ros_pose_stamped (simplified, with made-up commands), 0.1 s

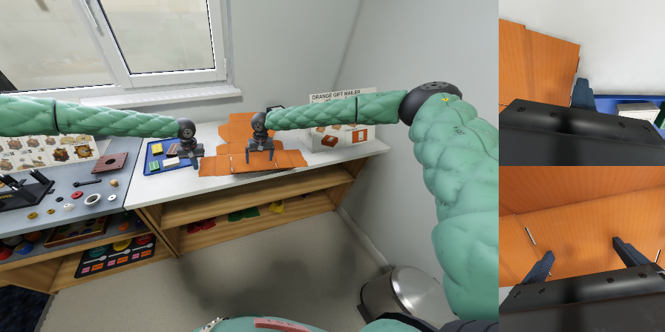R 786 -92 795, 1 0 -100, -14 99 0, 110. L 754 222 792, 0 -1 -100, -8 100 0, 0. Base. Camera 145 -4 1348, 73 -4 -68, -6 -100 0
right_pose: {position: {x: 0.7862, y: -0.0920, z: 0.7948}, orientation: {x: -0.068, y: 0.998, z: 0.000, w: 0.003}}
right_gripper: {position: 0.1096}
left_pose: {position: {x: 0.7538, y: 0.2220, z: 0.7920}, orientation: {x: 0.039, y: -0.999, z: 0.003, w: 0.001}}
left_gripper: {position: 0.0000}
base: {forward: 0.0000, left: 0.0000, turn_left: 0.000}

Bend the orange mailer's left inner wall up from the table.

right_pose: {position: {x: 0.7841, y: -0.0913, z: 0.7863}, orientation: {x: -0.074, y: 0.997, z: 0.003, w: 0.001}}
right_gripper: {position: 0.1098}
left_pose: {position: {x: 0.7540, y: 0.2139, z: 0.7886}, orientation: {x: 0.039, y: -0.999, z: 0.003, w: 0.002}}
base: {forward: 0.0000, left: -0.0001, turn_left: 0.000}
